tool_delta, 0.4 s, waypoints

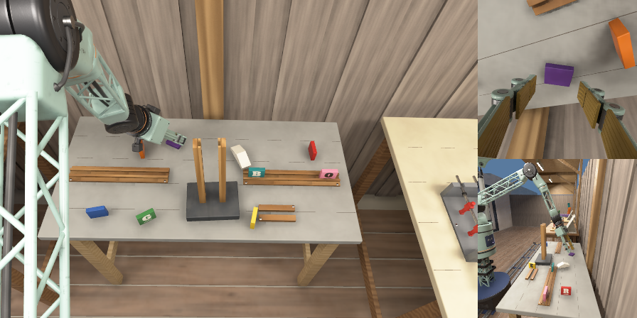R -209 954 757, 23 85 47, -90 0 44, 78. Base. Camera 1017, 3 82 57, 100 -4 0

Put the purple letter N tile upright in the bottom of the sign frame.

R511500530500500500500 B500500500
